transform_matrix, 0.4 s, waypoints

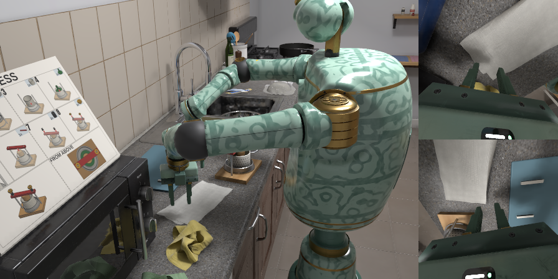R 460 -124 84, 0 -2 -100, 100 2 0, 28. L 463 86 61, 2 0 -100, -94 -35 -1, 41. Base. Camera 128 1126 726, 20 -90 -39, -98 -21 -4
right matrix: -0.021 1.000 -0.002 0.460 1.000 0.020 -0.022 -0.124 -0.022 -0.003 -1.000 0.084; gripper: 0.028
left matrix: 0.353 -0.935 0.015 0.463 -0.935 -0.353 0.002 0.086 0.004 -0.015 -1.000 0.061; gripper: 0.041
base: 0.000 0.000 0.000

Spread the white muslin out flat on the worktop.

right matrix: -0.174 0.985 0.000 0.458 0.985 0.174 -0.003 -0.121 -0.003 -0.001 -1.000 0.096; gripper: 0.032
left matrix: 0.609 -0.793 0.009 0.446 -0.793 -0.609 0.005 0.091 0.001 -0.010 -1.000 0.060
